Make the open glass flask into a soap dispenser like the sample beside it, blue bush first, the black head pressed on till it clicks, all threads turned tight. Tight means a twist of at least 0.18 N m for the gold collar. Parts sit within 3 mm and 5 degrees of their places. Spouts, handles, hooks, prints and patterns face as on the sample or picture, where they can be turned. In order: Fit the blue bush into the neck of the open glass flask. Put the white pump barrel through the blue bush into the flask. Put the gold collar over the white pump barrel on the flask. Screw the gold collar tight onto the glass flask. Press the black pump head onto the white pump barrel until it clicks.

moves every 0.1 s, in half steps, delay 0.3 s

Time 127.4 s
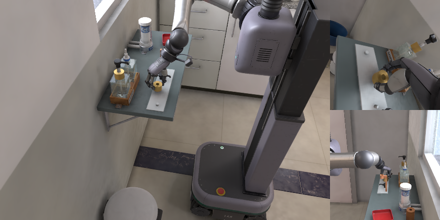C545 R493678462500600500410500456030t512518604i520560605m505561605r492534551e530613546

R443394529500488500500r500501498e511464498
R436398533500488500500
R427406538500488500500
R421414540500488500500
R420432539500488500500r500501499
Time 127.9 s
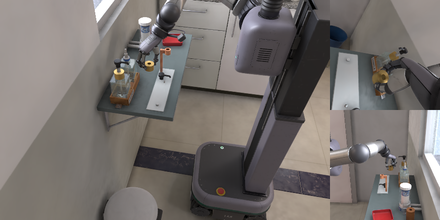C545 R484655467500600500414500449030t512518604i520560605m505561605r491535548e535604550

R425454536498488501500
R441480530
R462498523500494503500
R482506513501498502500
R494508505
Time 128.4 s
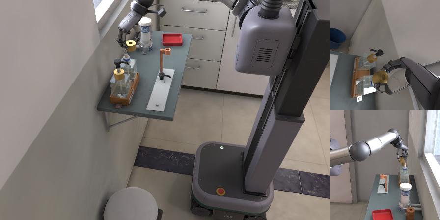C545 R469639473501600500419500442030t512518604i520560605m505561605r491536547e535602548

hold
hold
hold
hold
hold
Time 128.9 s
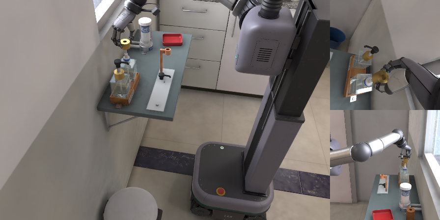C545 R463640476500600500420500440030t512518604i520560605m505561605r491536547e534604547

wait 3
R503520503497500497500
R501540504496500495500
R501556504
R500556503
R501546502
R503532500
R503524503t502514497i500494499
